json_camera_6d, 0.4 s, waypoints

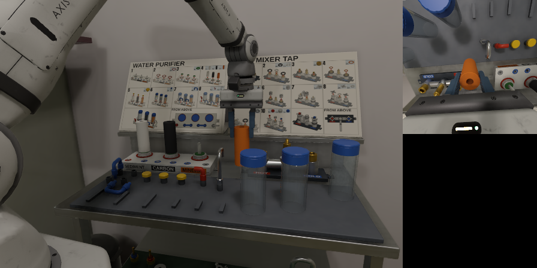R 113 -3 742, 4 97 25, -97 -2 26, 41. Camera 343, -4 -97 -25
{"arm": {"position": [0.113, -0.003, 0.742], "rotation": [-0.255, 0.255, -0.933, -0.966, -0.024, 0.258], "gripper": 0.041}}

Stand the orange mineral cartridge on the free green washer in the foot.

{"arm": {"position": [0.014, -0.070, 0.849], "rotation": [-0.255, 0.259, -0.932, -0.966, -0.027, 0.257], "gripper": 0.033}}
